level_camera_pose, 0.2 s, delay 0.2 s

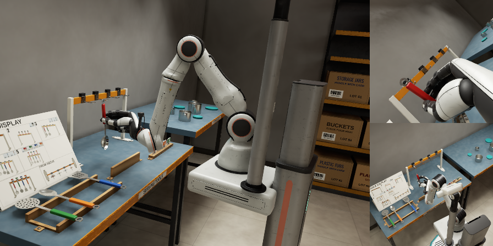R -334 352 1430, -99 4 13, 12 -21 97, 11, tips 22 49 176, 34 82 177, 10 81 178, -14 61 79, -31 60 72. Base. Camera 595, 2 23 97, 100 -10 0
R416588607401504513512479597011t500500500i500500500m500500500r500500500l500500500 B500500500

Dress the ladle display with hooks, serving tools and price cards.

R410591619405501531531497595000t504538483i497482492m498480489l501499501
